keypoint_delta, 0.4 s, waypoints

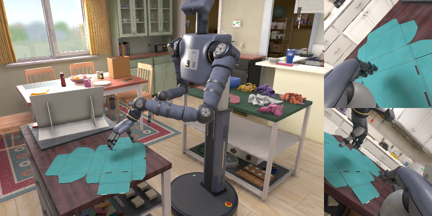R -136 561 1296, -38 87 -33, -65 -50 -57, 96, tips 15 -12 123, 21 106 124, 4 106 125, -13 107 122, -28 104 102. L -215 564 1042, 0 100 0, 92 0 39, 96, tips 15 12 123, 21 -106 124, 4 -106 125, -13 -107 122, -28 -104 102. Base. Camera 1468, -1 34 94, 100 2 0

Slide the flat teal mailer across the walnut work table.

R499500500500501501500501501t500500500i500500500m500500500r500500500l500500500 L442537473480498534520500471 B500500500
